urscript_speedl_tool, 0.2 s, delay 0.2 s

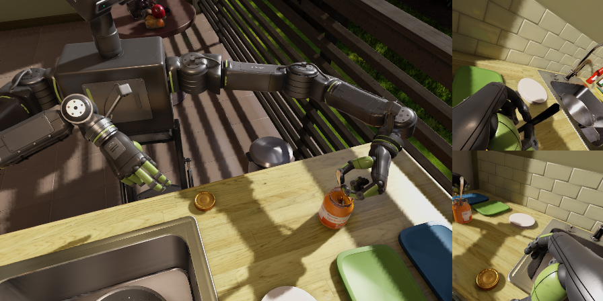R -169 561 456, 48 87 10, 48 -18 -86, 74, tips 15 2 124, 24 91 125, 6 92 125, -10 40 66, -21 39 60. L 255 561 411, -89 44 -14, -19 -6 98, 0, tips 18 -34 107, 20 -52 108, 7 -44 68, -10 -42 60, -21 -40 54. Camera 706, 0 73 69, 100 1 0

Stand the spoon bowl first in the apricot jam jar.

speedl(in_tool([0.000, 0.000, 0.000, 0.00, 0.00, 0.00]), a=5) # right
rq_move(58) # right
set_thumb([0.000, 0.000, 0.000]) # right
set_index([0.000, 0.000, 0.000]) # right
set_middle([0.000, 0.000, 0.000]) # right
set_ring([0.000, 0.000, 0.000]) # right
set_little([0.000, 0.000, 0.000]) # right
speedl(in_tool([-0.023, -0.002, 0.005, 0.00, 0.00, 0.00]), a=5) # left
rq_move(255) # left
set_thumb([0.000, 0.000, 0.000]) # left
set_index([0.000, 0.000, 0.000]) # left
set_middle([0.000, 0.000, 0.000]) # left
set_ring([0.000, 0.000, 0.000]) # left
set_little([0.000, 0.000, 0.000]) # left
